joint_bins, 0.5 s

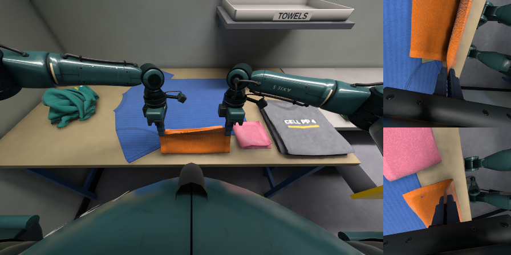R joints 81 35 -88 98 -88 93 -28, 429 -137 901, -19 0 -98, -98 0 19, 3. L joints 98 29 -111 97 106 -77 -27, 428 113 902, -19 -1 -98, -98 0 19, 4. Torso joints 387. Base. Head 0 50. Camera 106 0 1311, 64 0 -77, 0 -100 0

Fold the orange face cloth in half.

123 111 127 84 135 133 102 1 117 112 126 83 144 118 98 0 128 128 128 128 128 128
